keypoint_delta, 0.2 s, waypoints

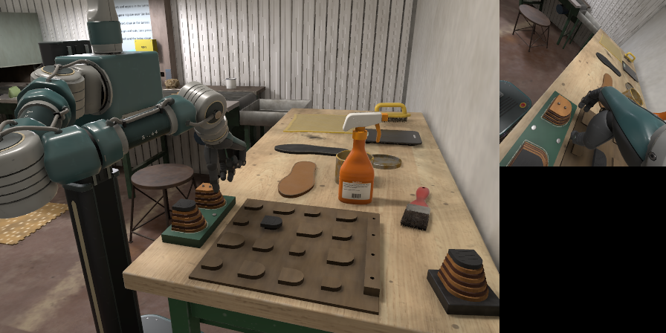R -74 325 784, 0 100 0, 31 0 95, 48, tips 15 16 124, 24 78 126, 7 78 126, -10 40 66, -22 39 59. Camera 1314, -1 35 94, 100 3 0

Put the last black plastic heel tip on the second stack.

R541509473503499502500500494t500499500i500500500m500500500l500500500
